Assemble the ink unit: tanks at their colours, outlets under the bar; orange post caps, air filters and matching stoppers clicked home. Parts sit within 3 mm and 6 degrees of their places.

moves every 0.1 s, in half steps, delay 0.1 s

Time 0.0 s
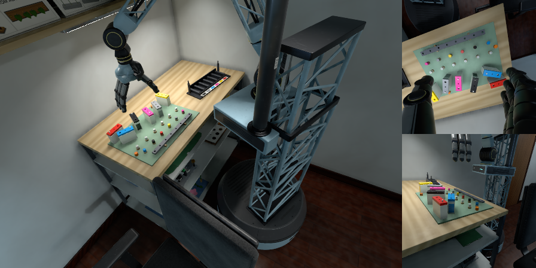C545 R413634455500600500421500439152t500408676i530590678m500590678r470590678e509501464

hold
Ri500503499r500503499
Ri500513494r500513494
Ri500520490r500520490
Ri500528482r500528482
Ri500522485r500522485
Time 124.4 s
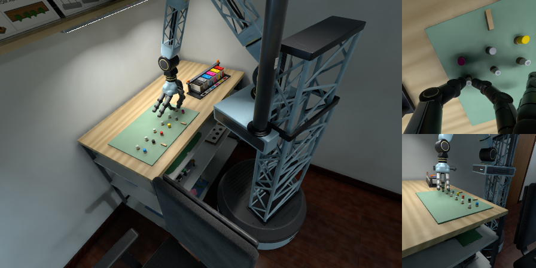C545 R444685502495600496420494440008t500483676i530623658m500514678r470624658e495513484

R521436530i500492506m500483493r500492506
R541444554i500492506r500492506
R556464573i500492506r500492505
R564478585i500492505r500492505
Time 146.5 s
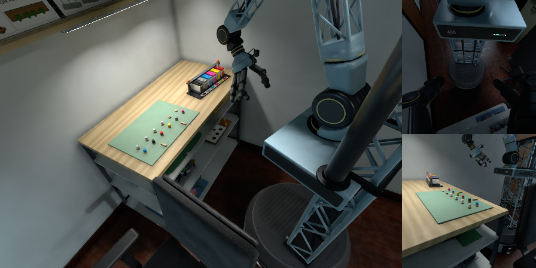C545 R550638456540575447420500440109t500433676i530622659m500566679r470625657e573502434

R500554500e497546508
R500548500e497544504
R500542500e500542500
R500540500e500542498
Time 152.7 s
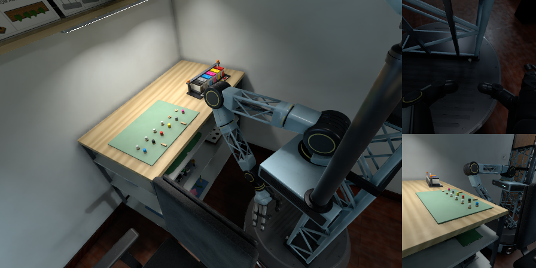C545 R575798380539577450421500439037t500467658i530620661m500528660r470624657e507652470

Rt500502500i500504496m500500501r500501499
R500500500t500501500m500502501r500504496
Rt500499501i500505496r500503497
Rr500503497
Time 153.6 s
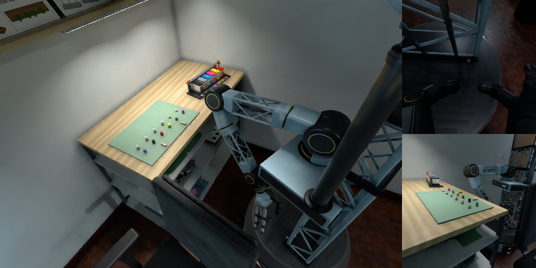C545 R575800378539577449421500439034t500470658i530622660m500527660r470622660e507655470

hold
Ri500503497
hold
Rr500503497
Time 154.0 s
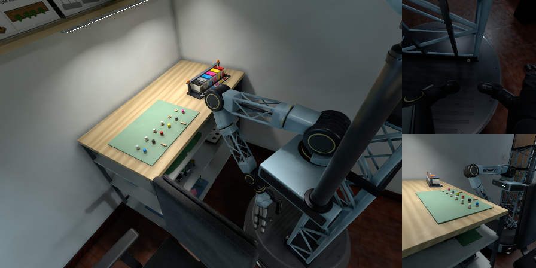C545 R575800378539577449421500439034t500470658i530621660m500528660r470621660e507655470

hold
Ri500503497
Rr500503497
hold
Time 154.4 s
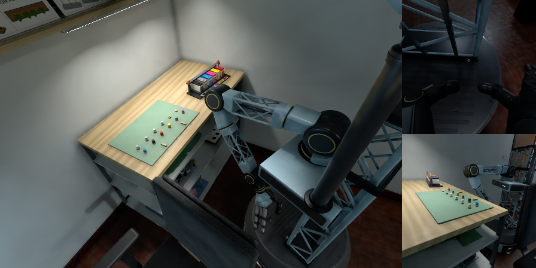C545 R575800378539577449421500439034t500470658i530620661m500528660r470620662e507655470

Rt500494507i500503497m500506506r500503497
Rt500478517m500524516r500503497
Rt500454520i500503497m500547519r500503497
Rt500447513i500503497m500553512r500503497
Rt500458503i500503497m500535503
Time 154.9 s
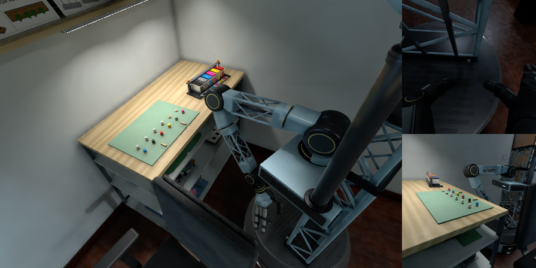C545 R575800378539577449421500439075t500451673i530618663m500550676r470617663e507655470

Ri500503497m500520498
Rt500489497m500508498
Ri500505496r500506495
hold
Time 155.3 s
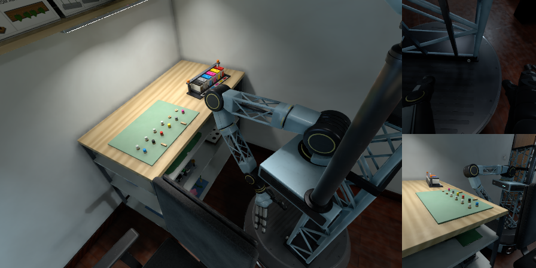C545 R575800378539577449421500439152t500410677i530616665m500589678r470616665e507655470

Rt500499500
Rt500502500i500506494m500497500r500507493
Rt500506500m500494500
R502502498t500509500m500491500
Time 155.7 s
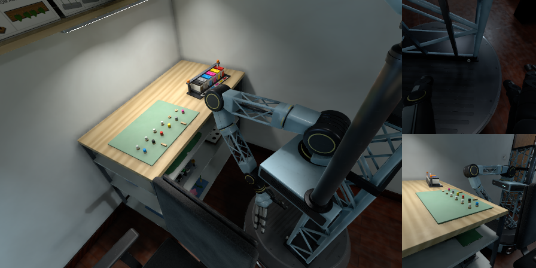C545 R575800378539577449421500439152t500407676i530621660m500589678r470619662e507655470

R503504496498500500500t500511500m500490500
R505506495t500510500m500490500
R505508493498500500500t500509500m500489500
R508510491498500500500t500507500m500489500
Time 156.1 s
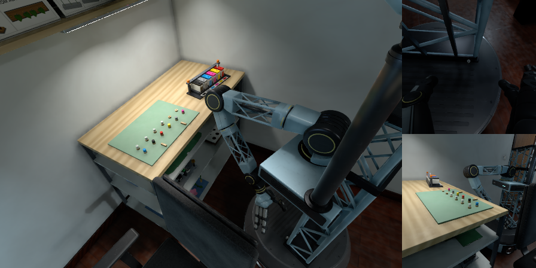C545 R576801377539576448421500439134t500419676i530619662m500577678r470619662e508657471

R508514489496500499500t500506499m500489499
R510516488t500506499m500489500
R511518486496498499500t500507499m500489500
R511518484496498499500t500508499m500489500
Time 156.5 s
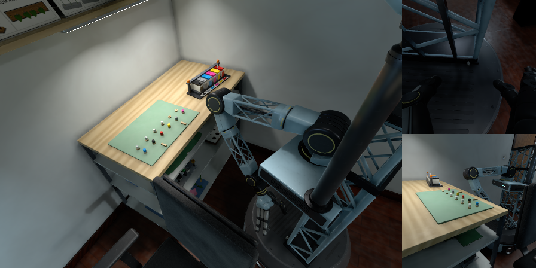C545 R578803375540575447421499439113t500427676i530619662m500564678r470619662e509662471

R513520482494500497500t500509500m500488500
R516522480t500509500m500488500
R516524480494500499500t500509500m500488500
R516522480494500499500t500509500m500488500
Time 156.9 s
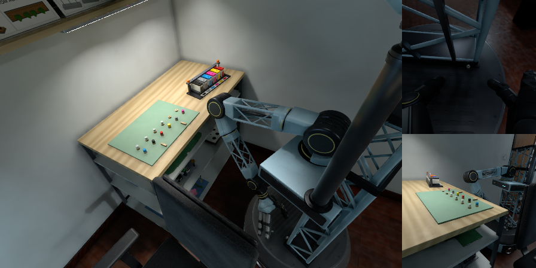C545 R581808371541572445421498439091t500436676i530619662m500551678r470619662e510669471

R515522482494500499500t500509500m500488500
R513520484496500499500t500510500m500488500
R511516486496500499500t500510500m500488500
R510514488t500510500m500488500
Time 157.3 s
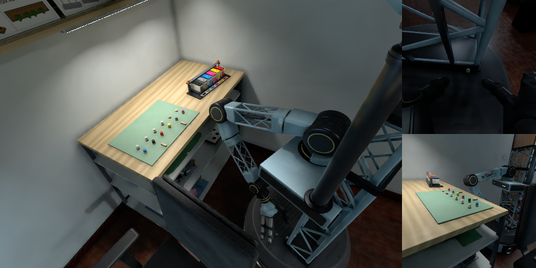C545 R584812367542570442421496439068t500446676i530619662m500537678r470619662e512678471

R508514489498500500500t500511500m500489500
R507512493498500500500t500512500m500495500
R505508493498500500500t500512500m500496500
R505506495498500500500t500512500
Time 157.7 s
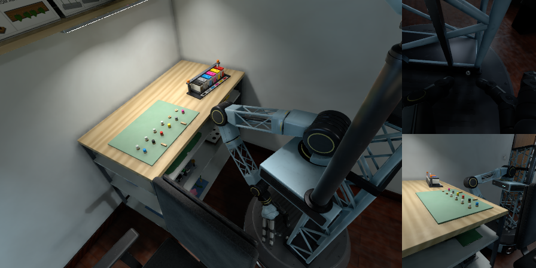C545 R585815365542568441421495439044t500457676i530619662m500524678r470619662e513682471

R503504496t500512500
hold
Rt500507498i500504497m500488496r500504497
R500500500t500501500i500506495m500500499r500506495
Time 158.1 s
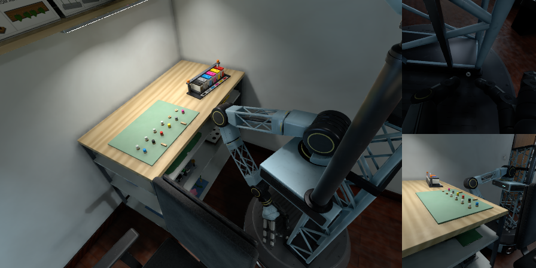C545 R586816364542568440421495439029t500470676i530619662m500523678r470619662e514684471

Rt500503500m500502500r500505495
Rt500504499i500502498m500497499r500502498
Rt500499500i500501499m500503501r500501499
Rt500502500m500502501
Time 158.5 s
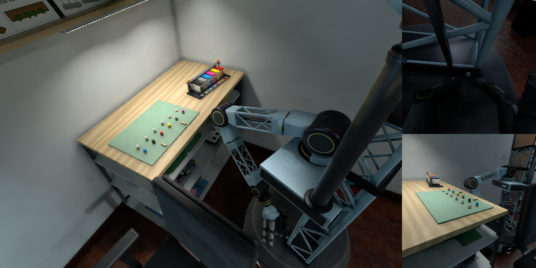C545 R586816364542568440421495439023t500474675i530624658m500520677r470622660e514684471

Rt500504499i500501499m500496499r500502498
Rt500511497i500497503m500485495r500498502
Rt500500501i500502498m500502501r500503497
Rr500505496
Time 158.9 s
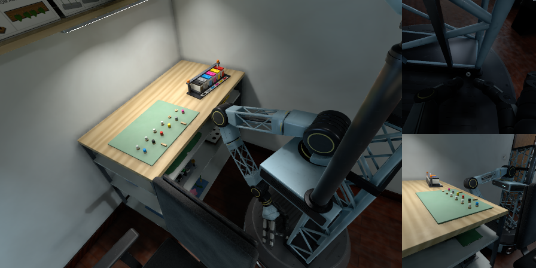C545 R586816364542568440421495439015t500477674i530622660m500515676r470621661e514684471

Rt500495502r500504496
Rr500502498
R500500498r500501499
R502502498504500503500r500504496
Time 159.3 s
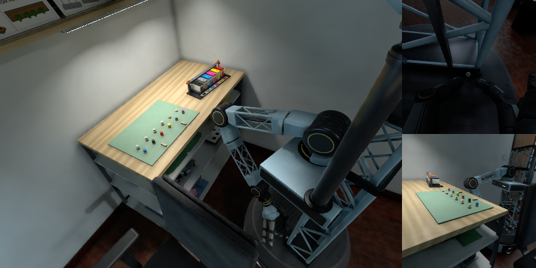C545 R586816364542568440421495439022t500476676i530624657m500522678r470622659e514684471

R503504496509500506500r500504496
R505508493517500509500r500503497e480506474
R508510489520500512500e476512465
R510512490522498512500e475518459
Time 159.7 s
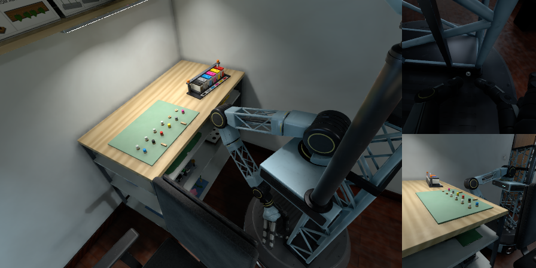C545 R587817363540573444421496439023t500475676i530625657m500522678r470622659e512685468

R508508491520498512500e476516461
R505506495515498509500e483512471
R503502496507500505500
R500502498504500503500
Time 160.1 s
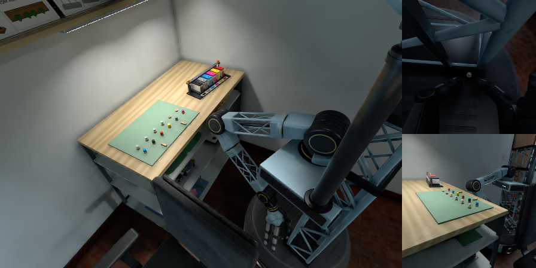C545 R588819362534583455422498437023t500475676i530625657m500522678r470622659e507688461

hold
hold
hold
hold
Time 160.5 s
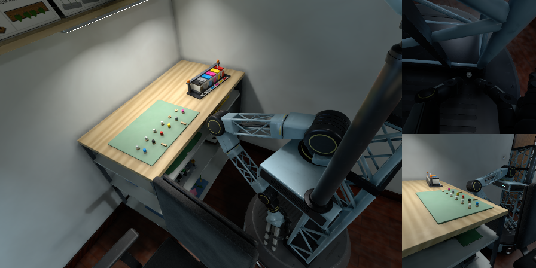C545 R588820362533584457422499437023t500475676i530625657m500522678r470622659e507688460

hold
hold
R505498493
R511498486
R513500484
